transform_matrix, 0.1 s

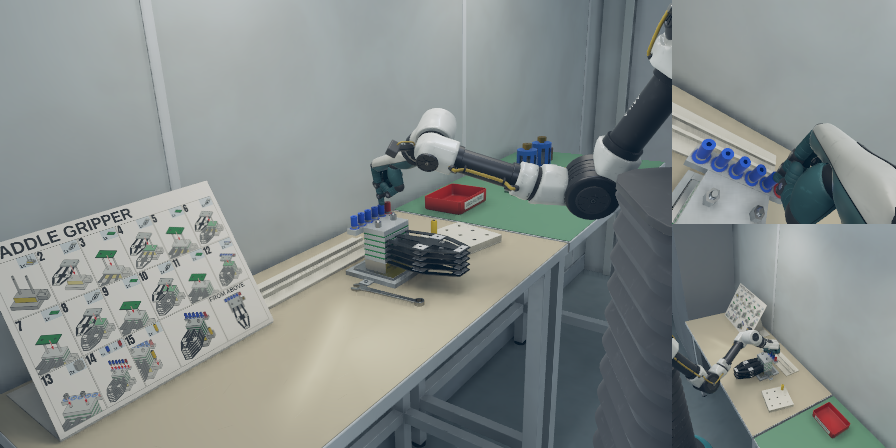R 546 -415 1001, 18 -12 -98, 77 -60 22, 0, tips 21 44 80, 17 46 124, 6 44 74, -10 40 67, -23 39 60. Base. Camera 383 853 1394, 20 -92 -33, -98 -19 -7
matrix: 0.614 0.768 0.180 0.546 0.789 -0.602 -0.125 -0.415 0.012 0.218 -0.976 1.001; gripper: 0.000; thumb: 0.021 0.044 0.080; index: 0.017 0.046 0.124; middle: 0.006 0.044 0.074; ring: -0.010 0.040 0.067; little: -0.023 0.039 0.060
base: 0.000 0.000 0.000

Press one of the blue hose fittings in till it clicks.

matrix: 0.618 0.774 0.140 0.540 0.786 -0.607 -0.114 -0.416 -0.003 0.180 -0.984 0.977; index: 0.016 0.050 0.125; ring: -0.010 0.040 0.066
